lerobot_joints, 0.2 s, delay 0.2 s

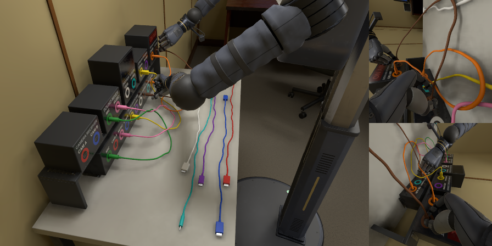R joints 93 38 -143 73 -131 -28 161, 670 -225 167, 77 11 -62, -14 99 0, 0, tips 15 36 125, 18 56 126, 7 45 63, -10 43 56, -22 42 51. L joints 49 19 -92 77 -11 -30 17, 597 -13 47, 74 15 -65, -20 98 -1, 10, tips 15 -29 124, 15 -65 125, 6 -44 72, -10 -41 66, -22 -39 59. Torso joints 799. Base. Camera 90 866 673, 30 -73 -61, -92 -38 0
{"right_j1.pos": 93.3, "right_j2.pos": 38.2, "right_j3.pos": -142.5, "right_j4.pos": 73.0, "right_j5.pos": -130.6, "right_j6.pos": -27.6, "right_j7.pos": 161.2, "right_grip.pos": 0, "right_thumb_x.pos": 15.4, "right_thumb_y.pos": 36.4, "right_thumb_z.pos": 124.8, "right_index_x.pos": 18.2, "right_index_y.pos": 56.4, "right_index_z.pos": 126.1, "right_middle_x.pos": 6.5, "right_middle_y.pos": 44.8, "right_middle_z.pos": 62.7, "right_ring_x.pos": -9.7, "right_ring_y.pos": 42.5, "right_ring_z.pos": 56.1, "right_little_x.pos": -22.2, "right_little_y.pos": 41.9, "right_little_z.pos": 50.5, "left_j1.pos": 49.0, "left_j2.pos": 19.0, "left_j3.pos": -91.6, "left_j4.pos": 76.7, "left_j5.pos": -11.1, "left_j6.pos": -30.2, "left_j7.pos": 17.2, "left_grip.pos": 11, "left_thumb_x.pos": 14.9, "left_thumb_y.pos": -29.2, "left_thumb_z.pos": 124.1, "left_index_x.pos": 15.3, "left_index_y.pos": -64.8, "left_index_z.pos": 125.4, "left_middle_x.pos": 6.4, "left_middle_y.pos": -43.8, "left_middle_z.pos": 72.4, "left_ring_x.pos": -9.8, "left_ring_y.pos": -40.5, "left_ring_z.pos": 65.6, "left_little_x.pos": -21.5, "left_little_y.pos": -39.0, "left_little_z.pos": 59.3, "t1.pos": 799.3, "forward.pos": 0.0, "left.pos": 0.0, "turn_left.pos": 0.0}

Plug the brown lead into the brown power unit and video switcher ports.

{"right_j1.pos": 92.9, "right_j2.pos": 37.4, "right_j3.pos": -142.6, "right_j4.pos": 71.7, "right_j5.pos": -130.5, "right_j6.pos": -28.1, "right_j7.pos": 161.7, "right_grip.pos": 0, "right_thumb_x.pos": 18.3, "right_thumb_y.pos": 58.9, "right_thumb_z.pos": 116.5, "right_index_x.pos": 19.3, "right_index_y.pos": 35.1, "right_index_z.pos": 117.2, "right_middle_x.pos": 6.5, "right_middle_y.pos": 44.8, "right_middle_z.pos": 63.3, "right_ring_x.pos": -9.8, "right_ring_y.pos": 42.6, "right_ring_z.pos": 56.1, "right_little_x.pos": -21.9, "right_little_y.pos": 41.9, "right_little_z.pos": 50.4, "left_j1.pos": 48.9, "left_j2.pos": 19.0, "left_j3.pos": -91.6, "left_j4.pos": 76.7, "left_j5.pos": -11.1, "left_j6.pos": -30.2, "left_j7.pos": 17.2, "left_grip.pos": 4, "left_thumb_x.pos": 15.0, "left_thumb_y.pos": -33.4, "left_thumb_z.pos": 124.1, "left_index_x.pos": 15.4, "left_index_y.pos": -59.7, "left_index_z.pos": 125.4, "left_middle_x.pos": 6.4, "left_middle_y.pos": -43.7, "left_middle_z.pos": 74.4, "left_ring_x.pos": -9.8, "left_ring_y.pos": -40.5, "left_ring_z.pos": 65.7, "left_little_x.pos": -21.1, "left_little_y.pos": -38.9, "left_little_z.pos": 59.0, "t1.pos": 799.2, "forward.pos": -0.1, "left.pos": 0.0, "turn_left.pos": 0.0}
